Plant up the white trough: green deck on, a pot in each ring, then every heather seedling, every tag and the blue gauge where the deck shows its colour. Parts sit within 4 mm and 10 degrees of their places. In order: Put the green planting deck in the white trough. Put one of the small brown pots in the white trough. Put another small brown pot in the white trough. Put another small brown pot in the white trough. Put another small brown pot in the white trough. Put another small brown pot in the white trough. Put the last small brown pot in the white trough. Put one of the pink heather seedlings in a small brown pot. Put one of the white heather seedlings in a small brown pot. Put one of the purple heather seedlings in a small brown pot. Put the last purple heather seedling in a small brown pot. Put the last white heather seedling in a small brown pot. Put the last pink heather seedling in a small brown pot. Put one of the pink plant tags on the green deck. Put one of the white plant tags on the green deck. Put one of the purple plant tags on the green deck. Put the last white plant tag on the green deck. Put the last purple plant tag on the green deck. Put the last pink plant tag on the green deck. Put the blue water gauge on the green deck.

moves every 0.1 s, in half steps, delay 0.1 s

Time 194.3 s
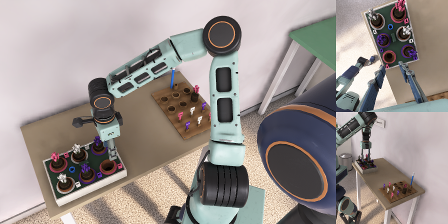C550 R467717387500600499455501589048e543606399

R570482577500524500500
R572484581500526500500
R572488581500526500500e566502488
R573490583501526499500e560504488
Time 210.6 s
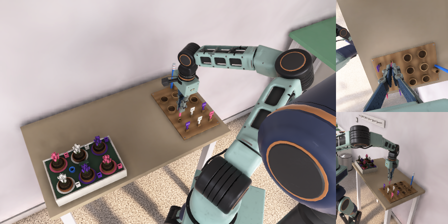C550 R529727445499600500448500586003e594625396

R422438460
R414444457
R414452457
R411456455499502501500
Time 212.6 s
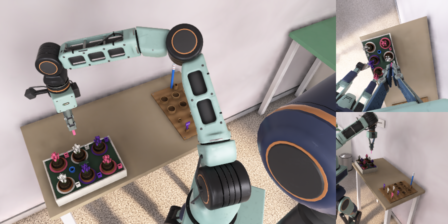C550 R429703394501600499450502586003e512618399

R464572483
R484564493
R496552499
R500536500
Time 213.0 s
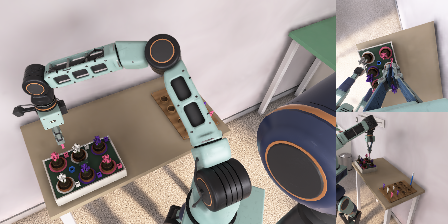C550 R422716391501600499450501587003e506624400

R500524500
R500512500
hold
hold
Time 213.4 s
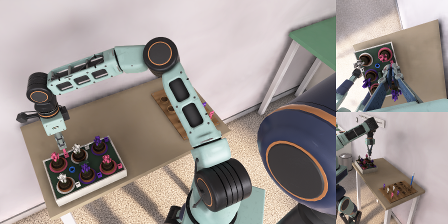C550 R422722391500600499450501586003e505626401

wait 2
R501504501
R501510501503502500500
R501514501
R501514499
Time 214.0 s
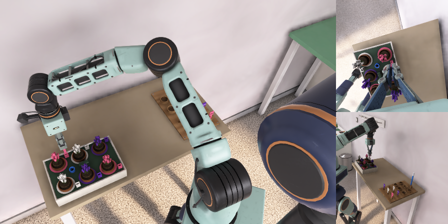C550 R422723391500600500450500587003e505626401

R501514501
R500514500
R500516500
R500518500
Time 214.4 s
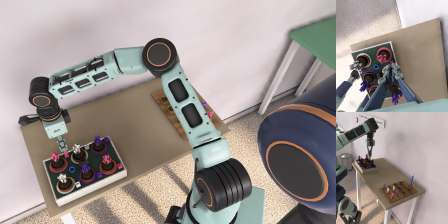C550 R422726391500600500451500587003e504627401

R500514500
R500508500500500500510
R500504500500500500508
hold
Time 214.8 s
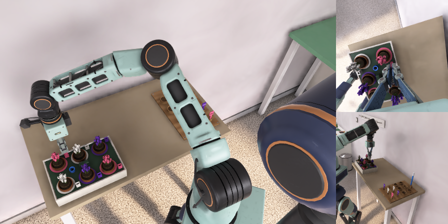C550 R422729391500600500451500587004e504629402

hold
hold
hold
hold
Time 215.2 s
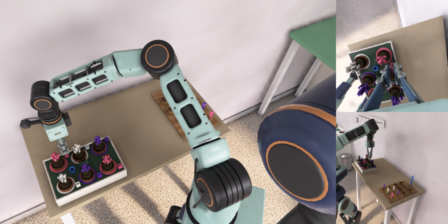C550 R422729391500600500451500587014e504629402

R501488501
R501476501
R503456500
R507442501500500500506
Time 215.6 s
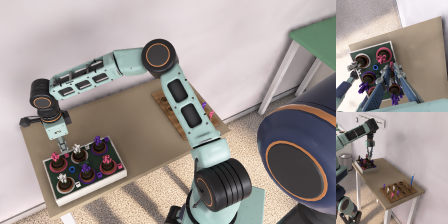C550 R423726391500600500451500587014e504628401

R527436512
R552442521
R576454530
R592466537
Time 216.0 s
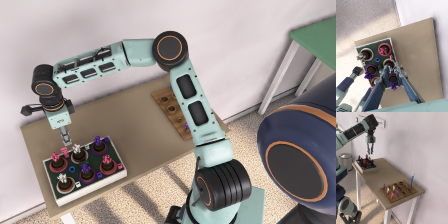C550 R431712394500600501450499587020e517618402

R600478539499498499500
R600486539
R599492541
R599496541e592490502
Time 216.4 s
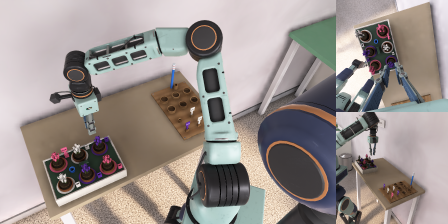C550 R450708402500600501450499586020e534612403

R603500542
R602504541
R600506539
R600508539
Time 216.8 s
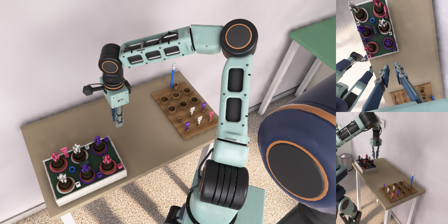C550 R475708412499600500450499586020e560610400

R603510542499500499500
R602512541
R600514542
R600516539
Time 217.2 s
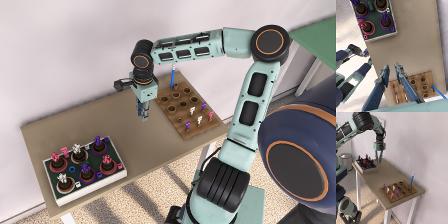C550 R495709419499600500450500586020e574610396

R602518541
R602522541500498497500e566522477
R600524539
R599526541
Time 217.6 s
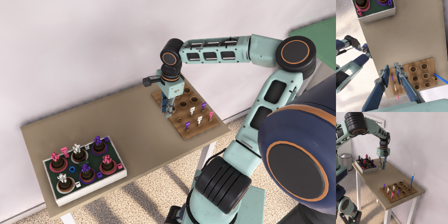C550 R517713428499600499449500586020e590614390

R597528540
R593532538
R583534534
R572536529
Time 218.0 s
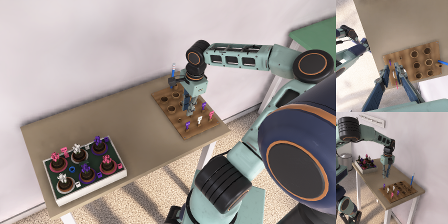C550 R538720437499600499449501586020e602619385

R554536521
R539534514
R520528508
R507520504
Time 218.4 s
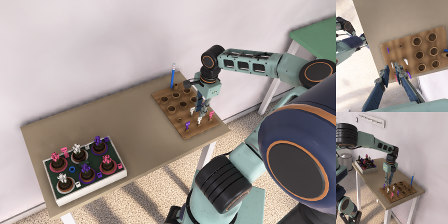C550 R551728441499600499449501586020e607625384

R501512501
hold
hold
hold
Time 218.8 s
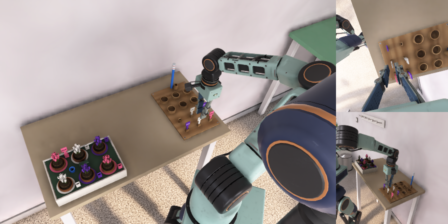C550 R552731442500600499449500586020e607626384

hold
R500506500
R500516500500498500500
R501524499
R501528499
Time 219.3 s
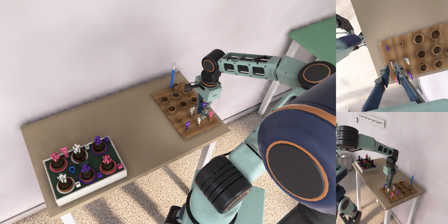C550 R552732442500600500448500586020e607627385

R500524500
R501520501
R503514500
R500510500
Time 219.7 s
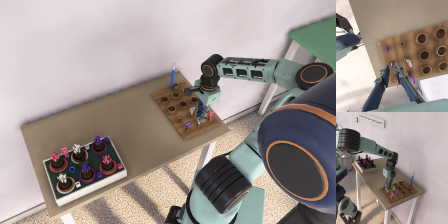C550 R552737442500600499448500586020e607629386

hold
hold
R500500500501500501480
hold
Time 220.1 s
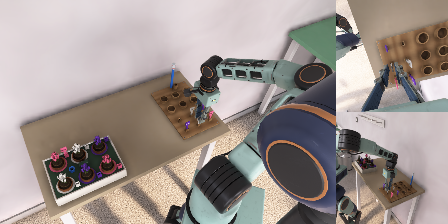C550 R552739442500600499448500586020e607630387

R500500500500500500500
hold
hold
hold
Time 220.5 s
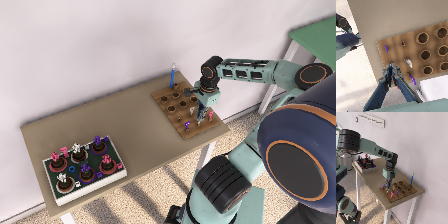C550 R552739442499600500448500586004e608630387

hold
hold
R500490500
R500478500
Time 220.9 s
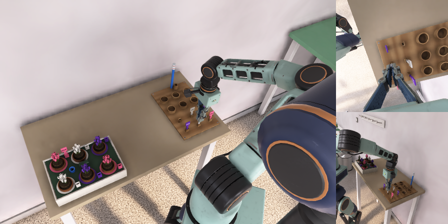C550 R552739442499600500448500586003e608630387

R499462499e504488487
R496448496
R483434486
R464426474
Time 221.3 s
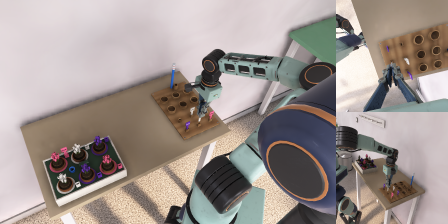C550 R550727441499600500448500586003e607624383

R445426462
R434432454
R428444448
R425452446
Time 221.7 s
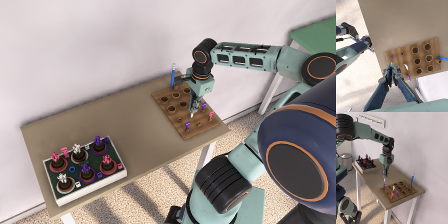C550 R539713433500600501448500586003e603616380

R421456444
R418458442
R418464442499502501500
R418468442e459476511
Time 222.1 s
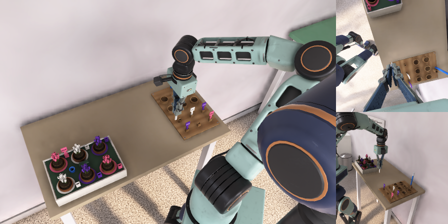C550 R521704420501600500448500586003e595607380

R415470442
R416472440
R416476440
R416478440
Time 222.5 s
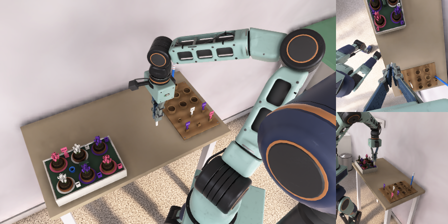C550 R503697407501600500449500586003e583601382

R415482442
R413484440
R413488437
R413490437e425490509
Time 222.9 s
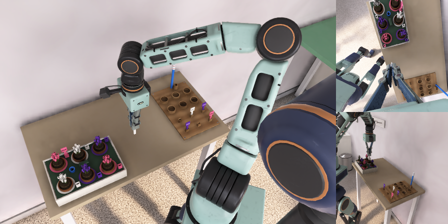C550 R484694394501600500449500586003e567595383

R415494439499502501500
R416500440
R415506439
R413512437
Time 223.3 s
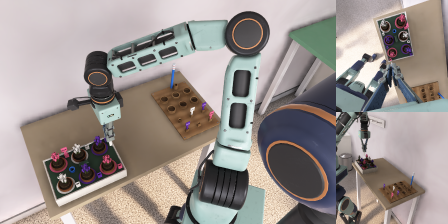C550 R465693381501600500450501587003e549593384

R415522439
R419534443
R425550448
R436564457
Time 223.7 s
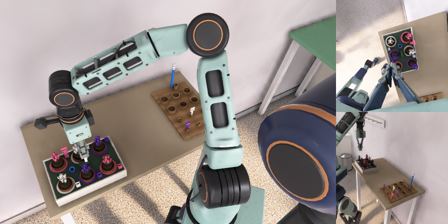C550 R447699368501600500450501587003e528596385

R460570470
R478570485
R493564493
R499554499
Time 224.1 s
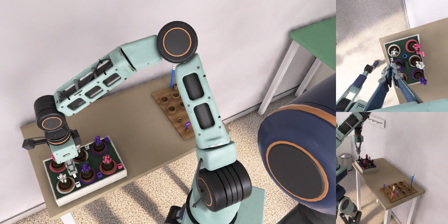C550 R439714362501600500450501587003e512603387

R501536501
R500522500
R500512500
hold
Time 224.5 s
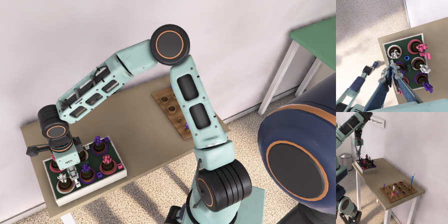C550 R439722362500600500450501587003e509607389

hold
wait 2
R501506501
R503512503500502500500
R501514501
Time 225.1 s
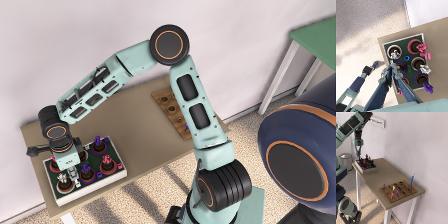C550 R439722362500600500450500587003e509608389

R501512499
R501514499
R500516500
R500516500
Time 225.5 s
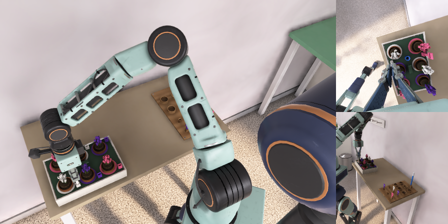C550 R439726362500600500451501587003e507609390

R500514500
R500512500
R500508500501500501510
R501504501500500500508
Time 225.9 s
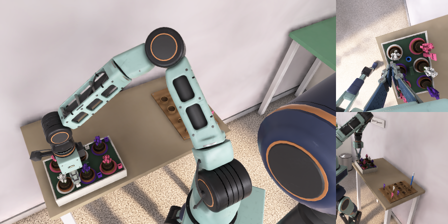C550 R439728362500600500451501587003e506610390

R500500503500500500500
R499500501
hold
hold
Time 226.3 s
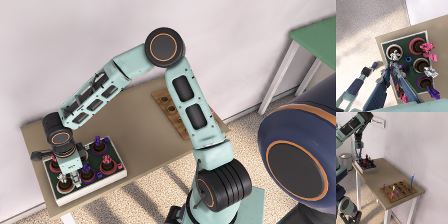C550 R439729362500600500451500587014e506610390

hold
R500490500
R500478500
R501458501
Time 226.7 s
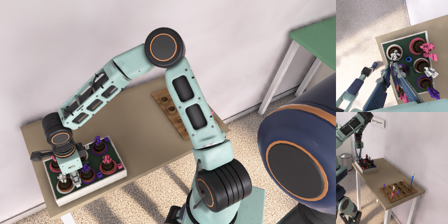C550 R439727362500600500451500587014e507609390

R507440504
R523436516
R542440531500500500506
R562454545
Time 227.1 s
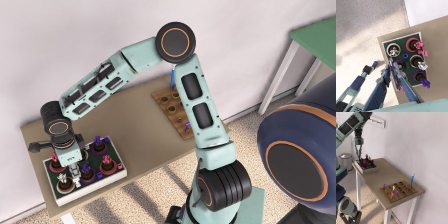C550 R442715365500600500451500587014e518602389

R577466556
R585478561
R588486564
R587492563500498497500
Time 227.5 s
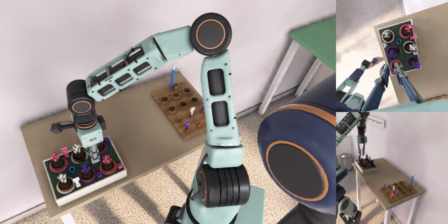C550 R457708375499600500451499587020e534597389

R587498565
R587504565
R588506564
R585508561
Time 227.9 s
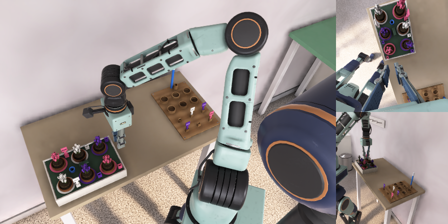C550 R476708389500600500450500587020e553595387

R588512564
R584514563
R584516563
R587518563
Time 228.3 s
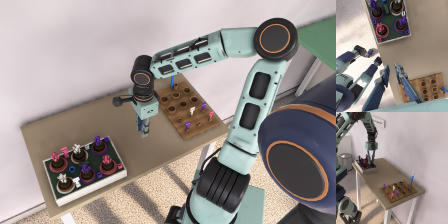C550 R497710404499600499450500586020e574599385

R587520563501498499500
R585524561
R582528561
R581530560
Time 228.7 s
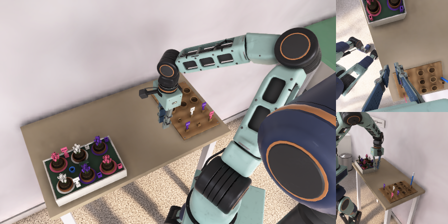C550 R516715418499600499449500586020e587604383

R578534557
R568536550
R556536542
R545536531
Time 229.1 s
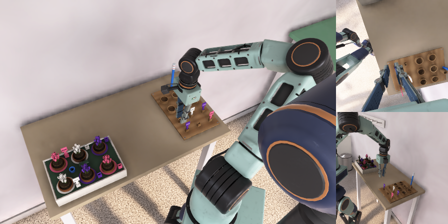C550 R531722428499600499449500586020e593610384

R532536522
R516530512
R504520504
R500510500
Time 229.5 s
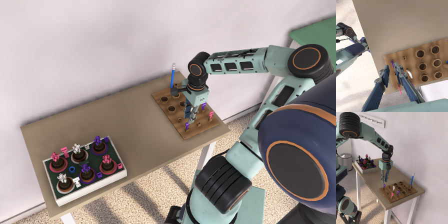C550 R538729433499600500449500586020e597615386

R500502500499500499500
R500500500
R500500500500500500500
hold
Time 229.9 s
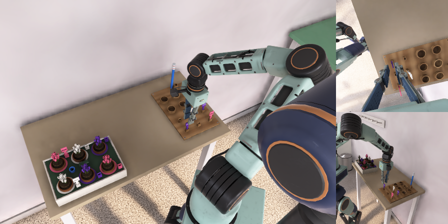C550 R538731434500600499449501586020e596615387

hold
hold
R500508500
R500516500
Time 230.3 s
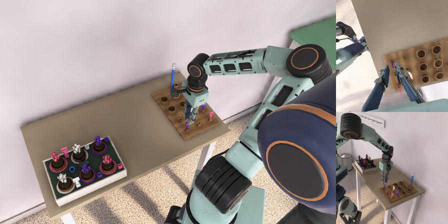C550 R538731434500600499449500586020e596615387

R499526501
R499528501
R501524501
R500518500
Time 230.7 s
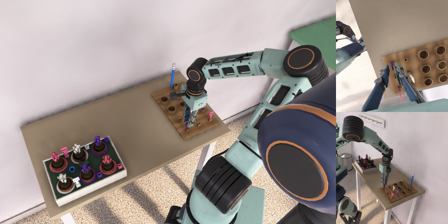C550 R538736434500600499449501586020e596618389

R500514500
R500510500
hold
R500502500
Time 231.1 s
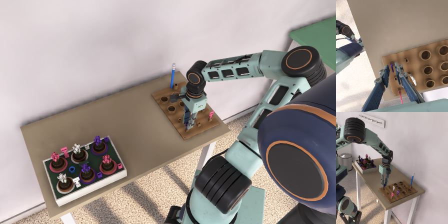C550 R538739434500600499449500586020e596620390

R500500500500498500480
hold
hold
hold
